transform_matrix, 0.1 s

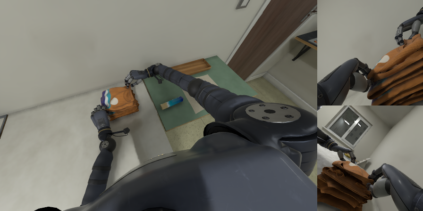R 601 -47 104, 3 72 -69, 3 69 72, 0, tips 16 45 121, 21 58 126, 4 56 125, -13 51 122, -28 54 109. L 508 139 78, 81 0 -59, -59 0 -81, 1, tips 16 -45 122, 21 -60 125, 4 -61 124, -12 -58 122, -27 -60 109. Base. Head -25 60. Camera 110 -28 640, 45 -21 -87, -42 -91 0
right matrix: -0.999 0.026 0.030 0.601 0.040 0.693 0.720 -0.047 -0.002 0.720 -0.694 0.104; gripper: 0.000; thumb: 0.016 0.045 0.121; index: 0.021 0.058 0.126; middle: 0.004 0.056 0.125; ring: -0.013 0.051 0.122; little: -0.028 0.054 0.109
left matrix: -0.002 -0.589 0.808 0.508 -1.000 0.003 0.000 0.139 -0.002 -0.808 -0.589 0.078; gripper: 0.001; thumb: 0.016 -0.045 0.122; index: 0.021 -0.060 0.125; middle: 0.004 -0.061 0.124; ring: -0.012 -0.058 0.122; little: -0.027 -0.060 0.109
base: 0.000 0.000 0.000
head: -0.437 1.049

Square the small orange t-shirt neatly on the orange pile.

right thumb: 0.018 0.056 0.116; index: 0.020 0.045 0.120; middle: 0.004 0.052 0.123; little: -0.027 0.054 0.109
left matrix: -0.002 -0.590 0.808 0.506 -1.000 0.003 0.000 0.139 -0.002 -0.808 -0.590 0.079; gripper: 0.000; thumb: 0.016 -0.053 0.119; index: 0.020 -0.051 0.122; middle: 0.004 -0.058 0.123; ring: -0.012 -0.056 0.122; little: -0.028 -0.058 0.109
